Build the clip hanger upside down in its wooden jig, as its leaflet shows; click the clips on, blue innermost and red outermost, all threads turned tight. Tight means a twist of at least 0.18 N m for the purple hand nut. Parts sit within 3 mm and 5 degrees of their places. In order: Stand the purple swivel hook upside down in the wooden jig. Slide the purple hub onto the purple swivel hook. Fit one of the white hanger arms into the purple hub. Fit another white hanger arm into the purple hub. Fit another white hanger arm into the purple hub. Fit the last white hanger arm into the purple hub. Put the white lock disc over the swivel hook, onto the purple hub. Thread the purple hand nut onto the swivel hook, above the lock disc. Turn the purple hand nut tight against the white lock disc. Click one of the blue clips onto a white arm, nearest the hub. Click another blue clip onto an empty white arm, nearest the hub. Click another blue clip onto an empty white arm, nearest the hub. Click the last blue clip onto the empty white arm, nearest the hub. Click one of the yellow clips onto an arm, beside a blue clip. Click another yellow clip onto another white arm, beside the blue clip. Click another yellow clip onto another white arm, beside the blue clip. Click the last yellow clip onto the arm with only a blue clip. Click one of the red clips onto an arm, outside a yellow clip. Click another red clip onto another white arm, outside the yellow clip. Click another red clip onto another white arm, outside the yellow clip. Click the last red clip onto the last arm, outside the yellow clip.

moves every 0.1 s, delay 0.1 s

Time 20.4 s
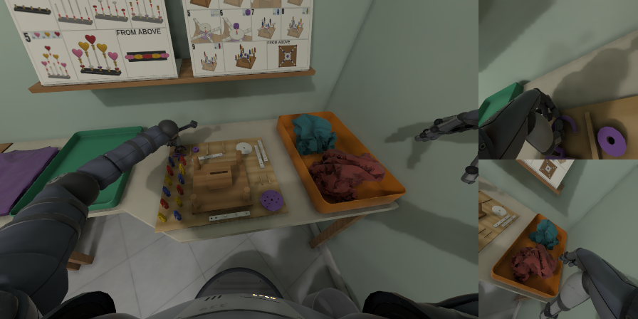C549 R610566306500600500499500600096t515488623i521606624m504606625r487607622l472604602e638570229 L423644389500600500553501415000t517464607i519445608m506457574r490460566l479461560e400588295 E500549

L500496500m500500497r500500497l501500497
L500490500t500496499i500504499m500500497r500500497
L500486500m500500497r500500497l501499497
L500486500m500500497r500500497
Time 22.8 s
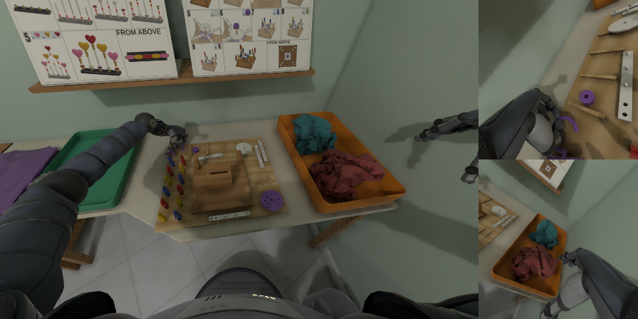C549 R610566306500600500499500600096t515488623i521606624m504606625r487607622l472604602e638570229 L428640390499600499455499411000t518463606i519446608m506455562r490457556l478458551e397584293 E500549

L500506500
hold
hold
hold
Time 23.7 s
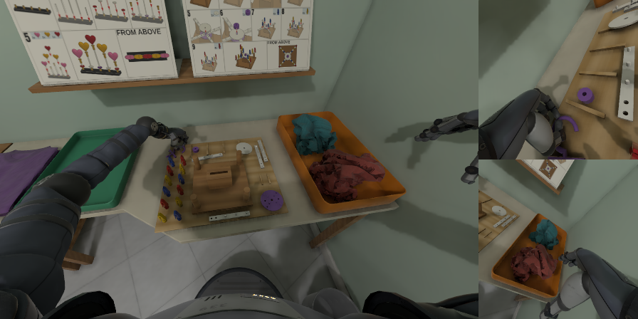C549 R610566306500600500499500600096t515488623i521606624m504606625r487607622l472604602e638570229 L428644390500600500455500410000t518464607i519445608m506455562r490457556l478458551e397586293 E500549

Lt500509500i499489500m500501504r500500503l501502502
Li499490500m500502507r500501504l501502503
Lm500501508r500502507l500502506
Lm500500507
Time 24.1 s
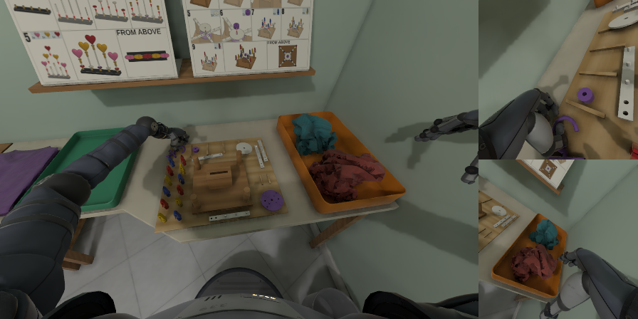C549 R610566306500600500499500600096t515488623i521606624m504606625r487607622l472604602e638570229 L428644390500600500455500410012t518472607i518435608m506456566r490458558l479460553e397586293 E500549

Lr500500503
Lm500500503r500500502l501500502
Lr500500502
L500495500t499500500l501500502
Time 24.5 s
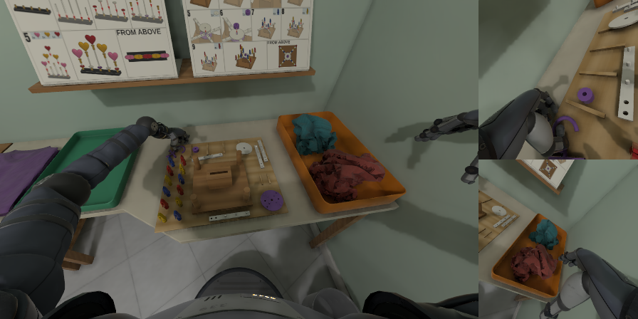C549 R610566306500600500499500600096t515488623i521606624m504606625r487607622l472604602e638570229 L428644390500600500455500410014t518474606i518433608m506456574r490459564l478461558e397586293 E500549

L500487500r500500502
L498482498500496500500
L495481494500488500500
L491484489500479500500
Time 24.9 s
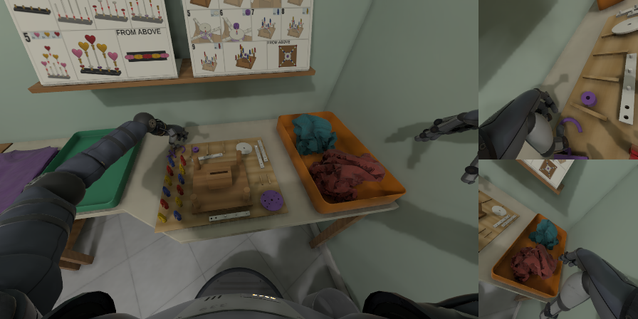C549 R610566306500600500499500600096t515488623i521606624m504606625r487607622l472604602e638570229 L427638389500600500460500408014t517474606i518433608m506456574r490459566l479461560e395584292 E500549

L488488486500472500500
L486492485499469500500
L486494485499467499500e489496491
L486494484500467499500
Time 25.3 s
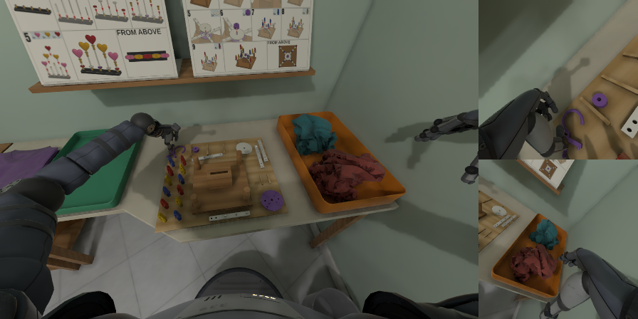C549 R610566306500600500499500600096t515488623i521606624m504606625r487607622l472604602e638570229 L422633384500600500501500400014t517474606i518433608m506456574r490459566l479461560e388582287 E500549

L486493484500467500500
L487494484499467500500
L487494485499467500500
L489502488499474500500
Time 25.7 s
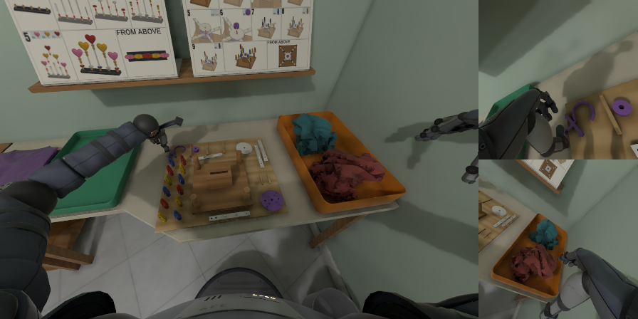C549 R610566306500600500499500600096t515488623i521606624m504606625r487607622l472604602e638570229 L416630377501600501549500413014t517474606i518433608m506456574r490459566l479461560e386582284 E500549

L494516493499486500500
L499519498499495500500
L500511500
hold
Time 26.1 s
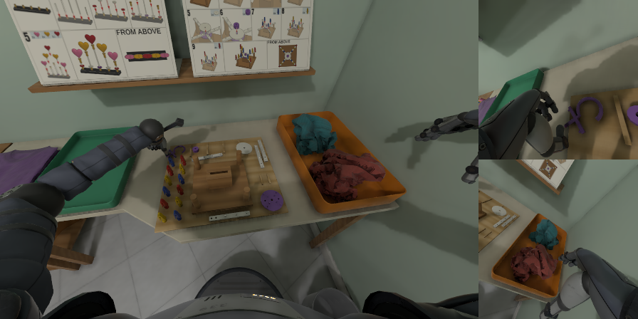C549 R610566306500600500499500600096t515488623i521606624m504606625r487607622l472604602e638570229 L414635374501600500564500423014t517474606i518433608m506456574r490459566l479461560e387584285 E500549

hold
hold
L502509498500497500500
L503518497500495501500e505505502
L502521497
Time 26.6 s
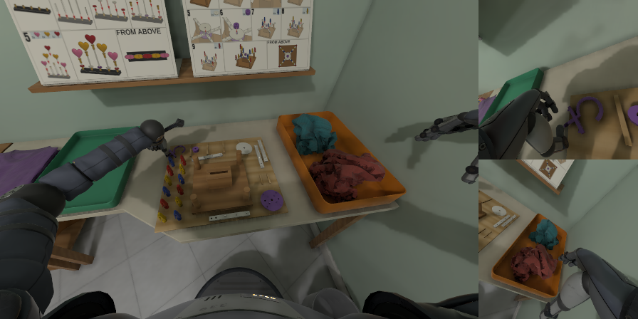C549 R610566306500600500499500600096t515488623i521606624m504606625r487607622l472604602e638570229 L414637374500600500566500425014t517474606i518433608m506456574r490459566l479461560e388585285 E500549

L501518499500499500500
L500512499
hold
hold
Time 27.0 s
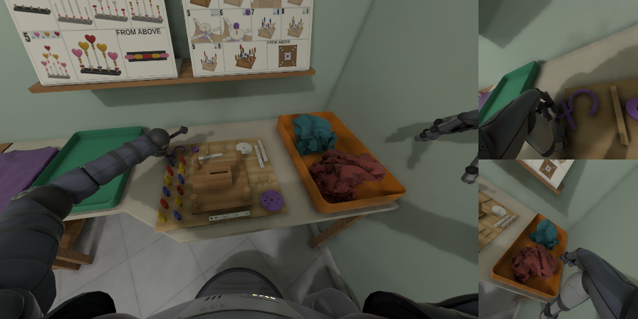C549 R610566306500600500499500600096t515488623i521606624m504606625r487607622l472604602e638570229 L414644373500600500568500426014t517474606i518433608m506456574r490459566l479461560e390588285 E500549

L500500500
Lt501496500i500505499
Lt500495500i500506499
hold
Lt500497500i500505500
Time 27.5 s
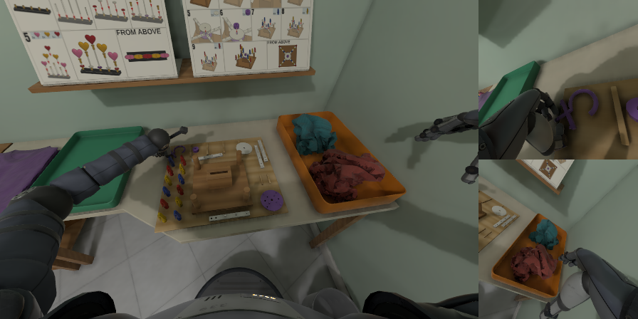C549 R610566306500600500499500600096t515488623i521606624m504606625r487607622l472604602e638570229 L414645373500600500568500426010t517471606i518437608m506456574r490459566l479461560e390588285 E500549

Li500505500
Lt500498500
Lt500497500i500505500
Lt500496500i500505500
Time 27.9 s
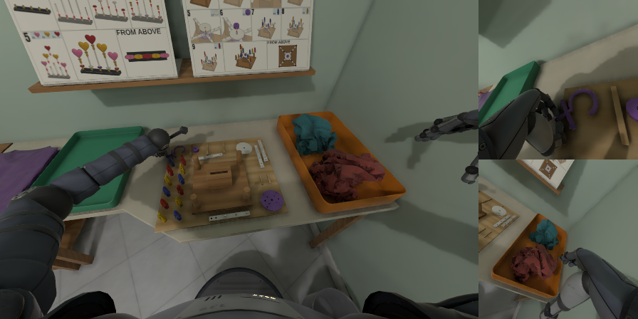C549 R610566306500600500499500600096t515488623i521606624m504606625r487607622l472604602e638570229 L414645373500600500568500426003t517467606i518442608m506456574r490459566l479461560e390588285 E500549

Li500499500
Lt500497500i500499499
Lt500497500
Lt500497500
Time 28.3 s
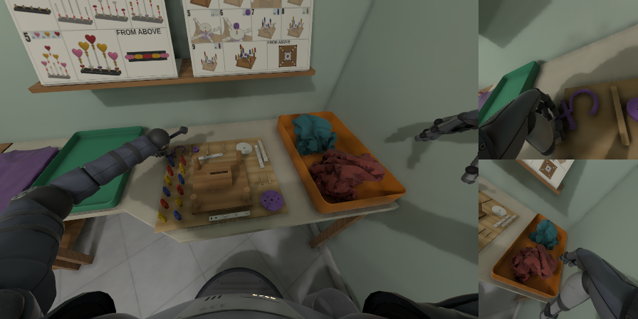C549 R610566306500600500499500600096t515488623i521606624m504606625r487607622l472604602e638570229 L414644373500600500568500426000t517463606i518443608m506456574r490459566l479461560e390588285 E500549

Lt500497500
Lt500500499i500501499
Lt501499499i501503499m500500498r500500498l500500498
Lm500500497r500500497l500500497
L500499500m500500497r500500497
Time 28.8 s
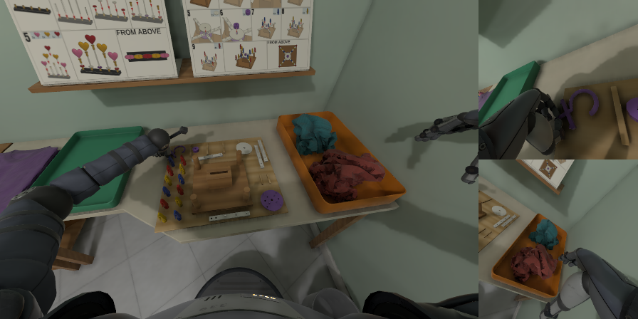C549 R610566306500600500499500600096t515488623i521606624m504606625r487607622l472604602e638570229 L414645373500600500568500427000t518462606i519443608m506456573r490459565l479461559e390588285 E500549

L501494500t500499499i500502499m500500497r500500497l501500498
L501489500m500500497l500499498
L500486500i500502499r500499498
L499485500
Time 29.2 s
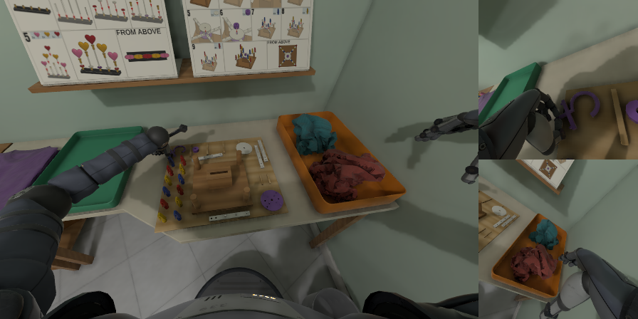C549 R610566306500600500499500600096t515488623i521606624m504606625r487607622l472604602e638570229 L414642373500600500568500426000t518462606i519444607m506456569r490459562l479460556e389587285 E500549

L499481500
L500474500
L501461500500501501500
L504451498501503502500e494480504
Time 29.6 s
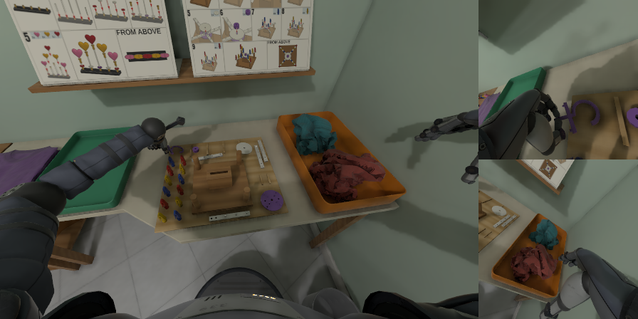C549 R610566306500600500499500600096t515488623i521606624m504606625r487607622l472604602e638570229 L414632373500600500568500426000t518462606i519444607m506456568r490459561l478460555e388584285 E500549

L514452492503509508500e493480502
L524459486505517514500
L532471482507523518500
L535481480508525521500
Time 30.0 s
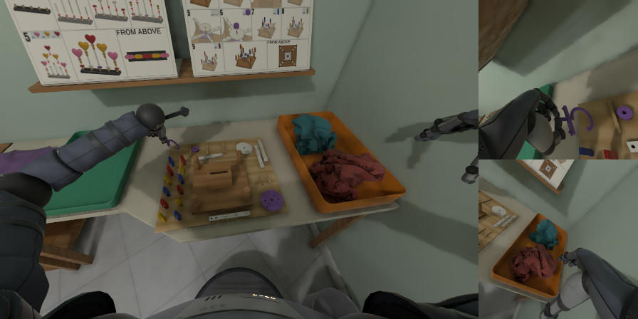C549 R610566306500600500499500600096t515488623i521606624m504606625r487607622l472604602e638570229 L421612369485599508552514416000t518462606i519444607m506456568r490459561l478460555e385577286 E500549

L537487479509526522500t500498499i500502499m500500499r500500499l501500499
L537489478509527522500t500497499
L536489478508527521500i500503499m500500498r500500498l500499498
L535488478508526521500m500499498r500499498e499494501
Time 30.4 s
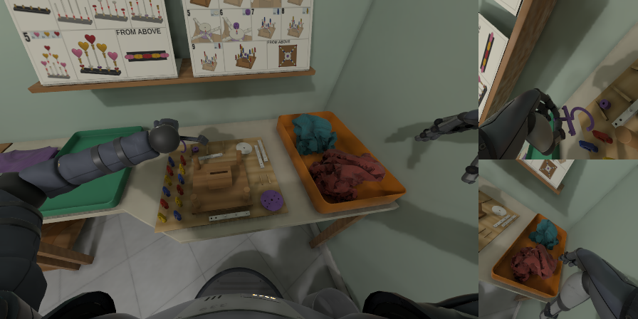C549 R610566306500600500499500600096t515488623i521606624m504606625r487607622l472604602e638570229 L436606361461587531507536407000t518462606i519444608m506456568r490459560l479460554e384576286 E500549

L535488478509526521500m500499498e499492502
L534489478509527522500t501496499i501504498r500499498l500500499
L534489479508527522500m500500499
L533489479508526521500
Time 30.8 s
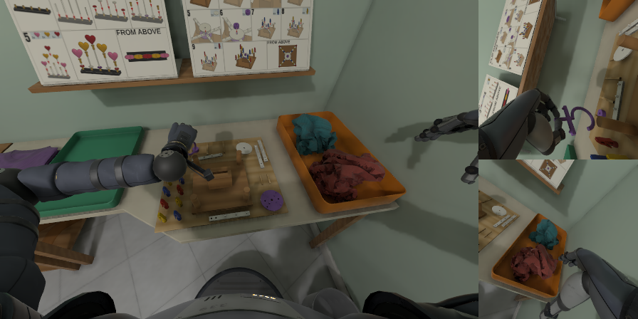C549 R610566306500600500499500600096t515488623i521606624m504606625r487607622l472604602e638570229 L451599353453566559457542420000t518462606i519444608m506455565r490458558l478459553e384573286 E500549

L532489479509526521500
L532489479509527521500e497488500
L532489479508527521500
L531489479508527521500
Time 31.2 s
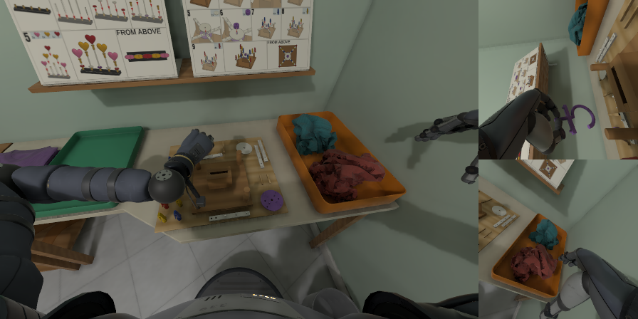C549 R610566306500600500499500600096t515488623i521606624m504606625r487607622l472604602e638570229 L467594344464543583419530450000t518462607i519444608m506455565r490457557l478459552e384570287 E500549

L530492480509526522500
L528496482508524520500
L518511489505516512500
L507523496502507504500e500507499
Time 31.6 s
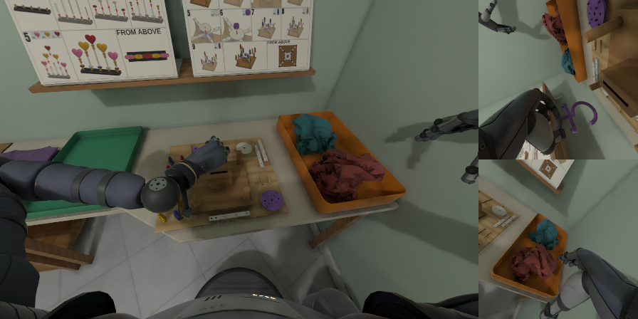C549 R610566306500600500499500600096t515488623i521606624m504606625r487607622l472604602e638570229 L480590337487524596401505486000t518462607i519444608m506455565r490457557l478459552e383565288 E500549

L500519500e500506499
Le500503499
L500501500499500500500
hold
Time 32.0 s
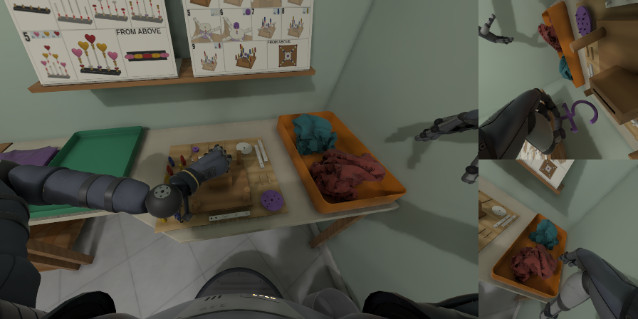C549 R610566306500600500499500600096t515488623i521606624m504606625r487607622l472604602e638570229 L481596336490523597401504489000t518462607i519444608m506455565r490457557l478459552e383567287 E500549

hold
L499499500497499500500
L499499500494499500500
L500500500492499500500
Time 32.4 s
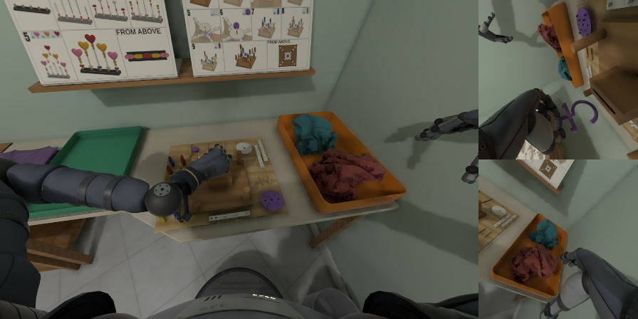C549 R610566306500600500499500600096t515488623i521606624m504606625r487607622l472604602e638570229 L481596336489526596401503488000t518462607i519444608m506455565r490457557l478459552e384566287 E500549

L500500500492499499500
L500500500492499499500
L500500500492498500500
L500500500492498500500
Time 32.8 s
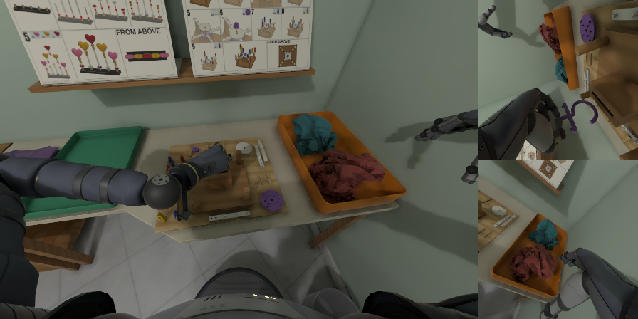C549 R610566306500600500499500600096t515488623i521606624m504606625r487607622l472604602e638570229 L481597336488538592401503486000t518462607i519444608m506455565r490457557l478459552e384563288 E500549

L500500500492499500500
L500500500492499500500
L499500500493499500500
L500500500493499499500
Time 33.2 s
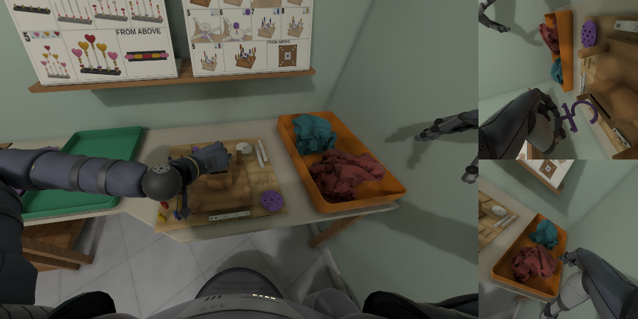C549 R610566306500600500499500600096t515488623i521606624m504606625r487607622l472604602e638570229 L481598336486547587401501484000t518462607i519444608m506455565r490457557l478459552e384559289 E500549

L500500501493499499500
L500499501495499500500
hold
hold
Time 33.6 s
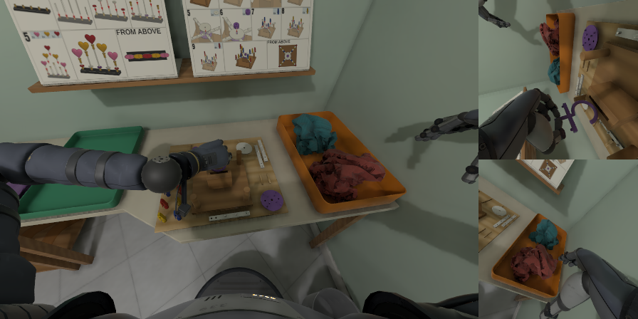C549 R610566306500600500499500600096t515488623i521606624m504606625r487607622l472604602e638570229 L480598336485555582402500482000t518462607i519444608m506455565r490457557l478459552e385557290 E500549

hold
L500501499
L500503499499501499500
L499505500
L499506500
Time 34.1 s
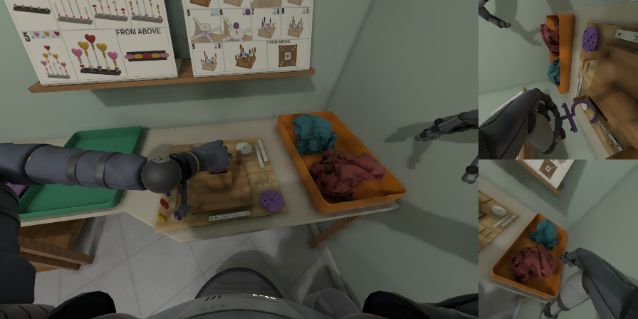C549 R610566306500600500499500600096t515488623i521606624m504606625r487607622l472604602e638570229 L481598336486556582401500483000t518462607i519444608m506455565r490457557l478459552e384557290 E500549

L500506500
L500506500
L500505500
L500505500t499497498
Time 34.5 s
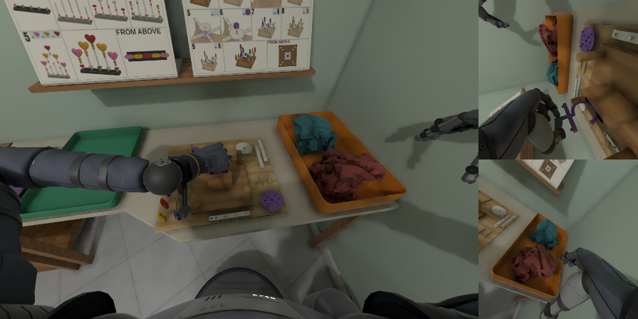C549 R610566306500600500499500600096t515488623i521606624m504606625r487607622l472604602e638570229 L480601336486556581401501483000t518462607i519444608m506455565r490457557l478459552e384559289 E500549

L500505500
L500506500
L500506500
L500505500
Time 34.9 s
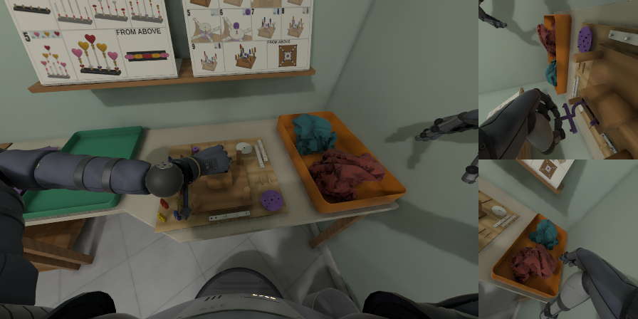C549 R610566306500600500499500600096t515488623i521606624m504606625r487607622l472604602e638570229 L480604336486556581401501483000t517462606i519444608m506455565r490457557l478459552e384560289 E500549

L500505500
L500506499e501500501
L500506499
L500504500
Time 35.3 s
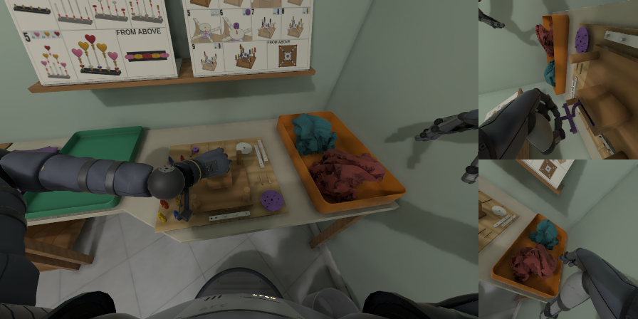C549 R610566306500600500499500600096t515488623i521606624m504606625r487607622l472604602e638570229 L480606336486556582401501483000t517462606i519444608m506455565r490457557l478459552e385562289 E500549

L499505500
L499505500
L500506500
L500506500
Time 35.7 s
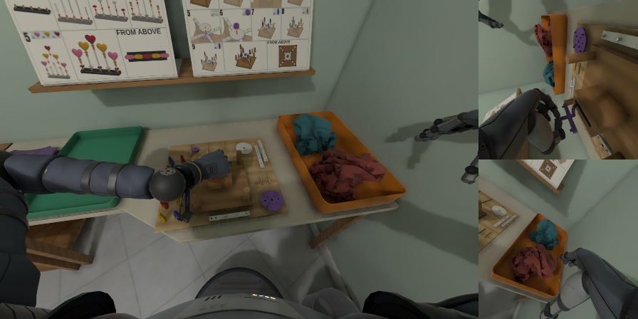C549 R610566306500600500499500600096t515488623i521606624m504606625r487607622l472604602e638570229 L480608336486556582401501483000t517462606i519444608m506455565r490457557l478459552e385563289 E500549

L500505500
L500505500
L500505500
L500505500
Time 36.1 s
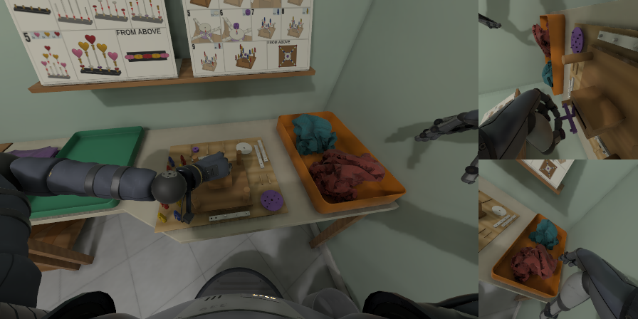C549 R610566306500600500499500600096t515488623i521606624m504606625r487607622l472604602e638570229 L480611336486556582401501483000t517462606i519444608m506455565r490457557l478459552e385565289 E500549

L500505500
L500506499
L500506499
L500505500
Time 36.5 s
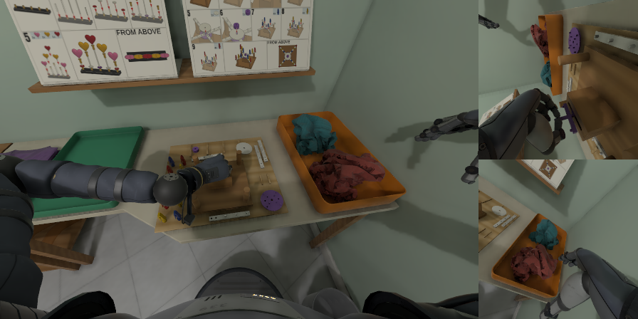C549 R610566306500600500499500600096t515488623i521606624m504606625r487607622l472604602e638570229 L480614336486556581401501483000t517462606i519444608m506455565r490457557l478459552e385566289 E500549

L500505500
L500505500
L500505500
L500505500
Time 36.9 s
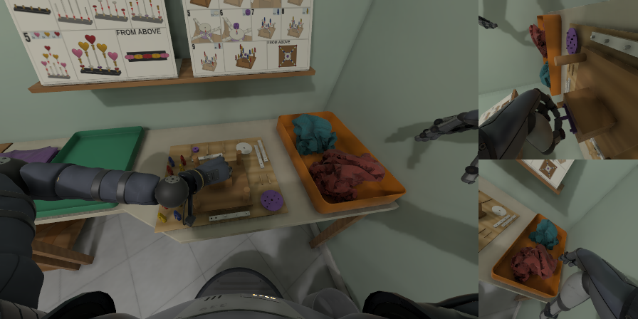C549 R610566306500600500499500600096t515488623i521606624m504606625r487607622l472604602e638570229 L480616336486556582401501483000t517462606i519444608m506455565r490457557l478459552e385568289 E500549

L499505500
L499504500
hold
hold
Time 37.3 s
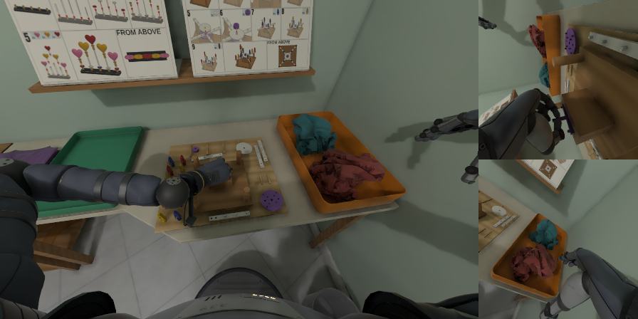C549 R610566306500600500499500600096t515488623i521606624m504606625r487607622l472604602e638570229 L481617336486556581401501483000t516462606i519444608m506455565r490457557l478459552e385569289 E500549

hold
Lt501499500i500502499
Lt499500500i500501500
Lt500502500i500498500
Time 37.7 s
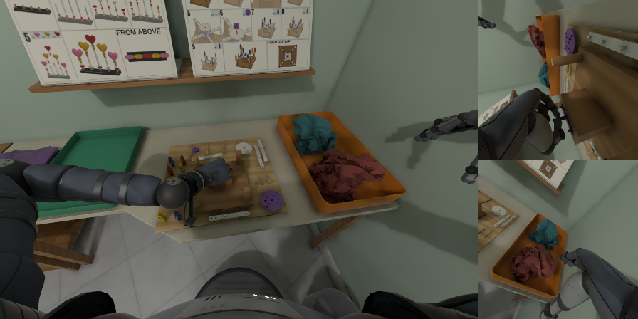C549 R610566306500600500499500600096t515488623i521606624m504606625r487607622l472604602e638570229 L480617336486556581401501483000t517462606i519444608m506455565r490457557l478459552e385569289 E500549

Lt500503500i500497500
Lt500504500i500495500
Lt500507501i499493500m500501504r500501502l501501502
Lt501506501m500500506r500503504l501502503
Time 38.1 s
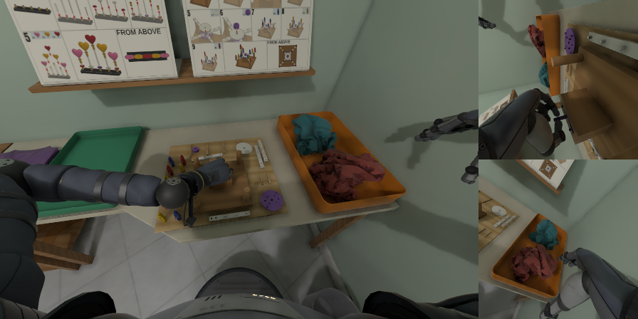C549 R610566306500600500499500600096t515488623i521606624m504606625r487607622l472604602e638570229 L480617336486556581401501483003t516465606i519440608m506455565r490457557l478459552e385569289 E500549

Lt501504500m500500506r500502506l501501506
Lm500500505
Lr500499503l500500503
Lr500500502l500500502
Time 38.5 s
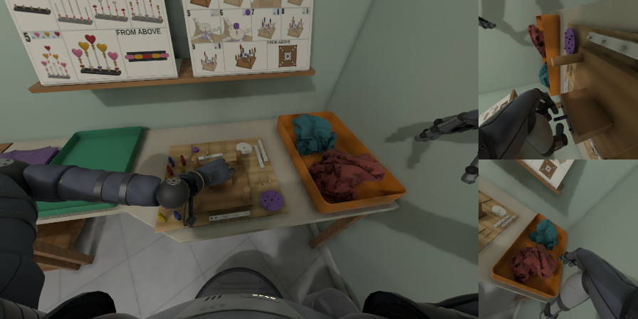C549 R610566306500600500499500600096t515488623i521606624m504606625r487607622l472604602e638570229 L480617336486556581401501483010t517470607i518435608m506456573r490460563l479461558e385569289 E500549

Lm500500501r500500502
L500496500
L500488500
L500480500
L500474500e499481502
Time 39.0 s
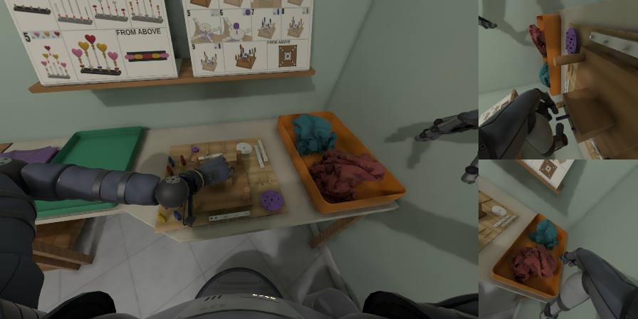C549 R610566306500600500499500600096t515488623i521606624m504606625r487607622l472604602e638570229 L480615336486556582401501483010t517470606i518435608m506456574r490460566l479461560e385568289 E500549

L500473499e499479502
L500476500
L500483500
hold
